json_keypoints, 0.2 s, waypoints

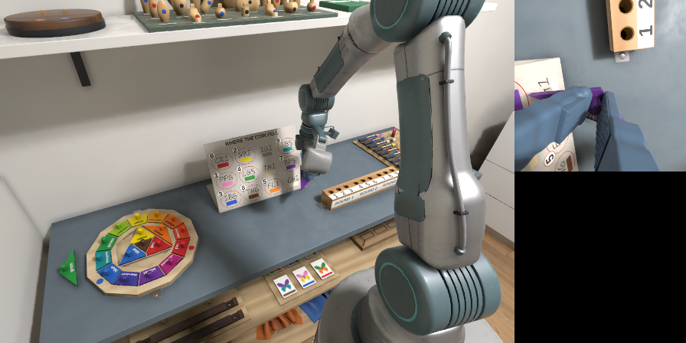R 416 -275 930, -4 1 -100, -70 71 3, 11. Base. Camera 68 364 1467, 53 -61 -59, -75 -66 1
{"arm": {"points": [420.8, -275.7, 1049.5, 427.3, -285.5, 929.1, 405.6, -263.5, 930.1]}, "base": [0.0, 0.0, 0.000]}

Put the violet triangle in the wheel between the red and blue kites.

{"arm": {"points": [439.4, -212.2, 1047.2, 444.2, -221.0, 926.8, 427.4, -198.4, 927.8]}, "base": [0.0, 0.1, 0.000]}
